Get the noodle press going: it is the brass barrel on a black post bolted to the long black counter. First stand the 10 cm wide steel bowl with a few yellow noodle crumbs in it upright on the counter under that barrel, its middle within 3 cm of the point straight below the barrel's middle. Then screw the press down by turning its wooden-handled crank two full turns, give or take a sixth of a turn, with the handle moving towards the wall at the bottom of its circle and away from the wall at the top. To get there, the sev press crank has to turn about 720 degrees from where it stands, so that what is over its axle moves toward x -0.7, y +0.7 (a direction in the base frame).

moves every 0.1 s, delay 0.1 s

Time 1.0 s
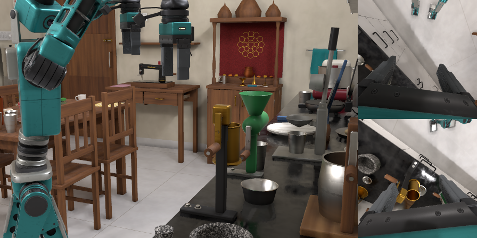C511 R497525509500600500463500593094e444459559 L460515604500600500463500593094e419472664

hold
R500502500 L500502500
R500506500e500507500 L500507500e500507500
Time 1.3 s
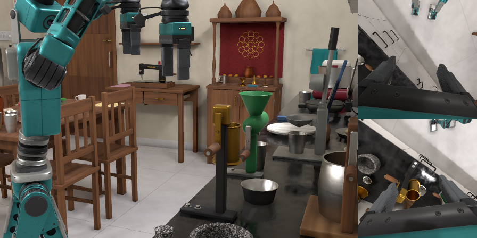C511 R497525509500600500463500593094e444459559 L460515604500600500463500593094e419472664

R500513500e500514500 L500513500e500514500
R500519500e500519500 L500518500e500519500
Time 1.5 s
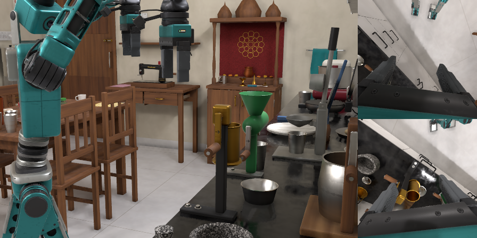C511 R497528509500600500463500593094e444460559 L460517604500600500463500593094e419473664

R500523500e501521500 L500523500e500521501
R500526500e501522501 L500527500e501523502
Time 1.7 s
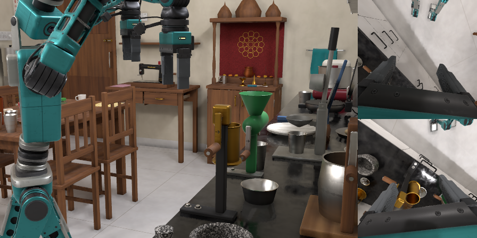C511 R497534509500600500463500593094e444466559 L460523604500600500463500593094e419479664

R500524500e501521500 L500524501e501522501
R500521500e500520500 L500520500e500520500
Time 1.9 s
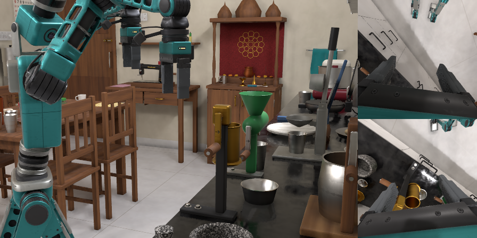C511 R497539509500600500463500593094e444471559 L460529604500600500463500593094e419484664

R500519500e500520500 L500519500e500519499
R500520500e500520500 L500520500e500520500
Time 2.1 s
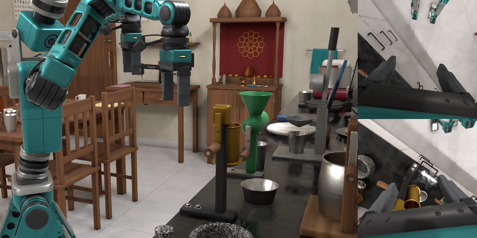C511 R497544509500600500463500593094e444475559 L460533604500600500463500593094e419489664

R500519500e500520500 L500519500e500520500
R500519500e500520500 L500519500e500520499
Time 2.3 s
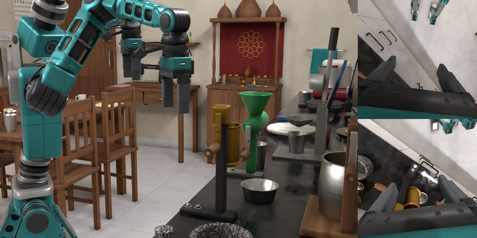C511 R497548509500600500463500593094e444480559 L460537604500600500463500593094e419493664

R500520500e500520500 L500520500e500520499
R500520500e500520500 L500520500e500520499
